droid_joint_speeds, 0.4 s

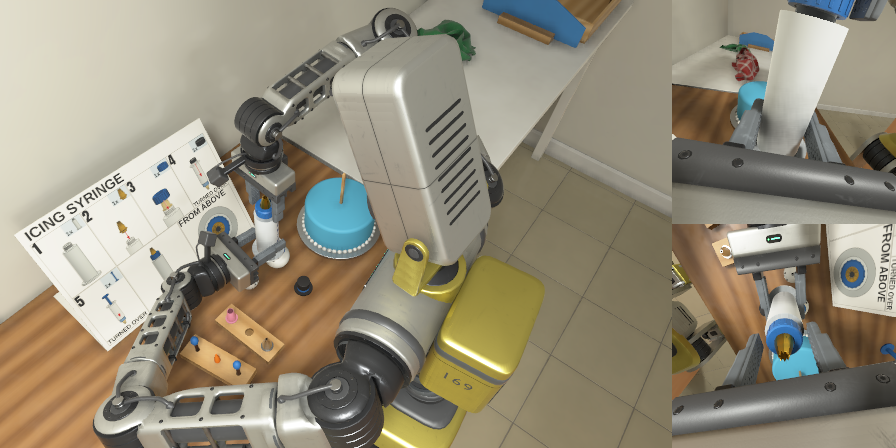R joints 122 25 -104 108 -62 83 -1, 369 -58 1132, 0 -1 -100, 98 -20 0, 52. L joints 72 33 -101 93 -1 45 -115, 367 -67 1027, -30 -95 -5, -95 30 0, 45. Torso joints 470. Base. Camera -20 452 1915, 26 -55 -79, -86 -50 6

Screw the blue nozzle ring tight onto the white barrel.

[-0.21, 0.03, 0.25, 0.00, -0.15, 0.19, -2.08, 0.53, 0.06, -0.14, -0.04, -0.25, -0.05, 0.36, 0.06, 0.68, -0.001, 0.000, 0.000, 0.000]
